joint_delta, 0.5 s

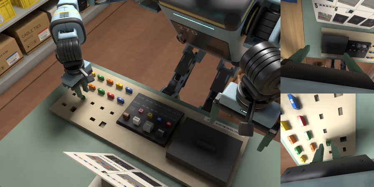R joints 129 40 -96 90 93 -87 -47, 578 -229 62, 0 0 -100, 99 12 0, 24. L joints 154 47 -97 80 108 -108 35, 555 332 285, 0 0 -100, 0 -100 0, 110. Torso joints 294. Camera 941 368 819, -49 -42 -76, -61 79 -3

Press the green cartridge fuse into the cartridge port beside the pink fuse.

R489505497495490509491500
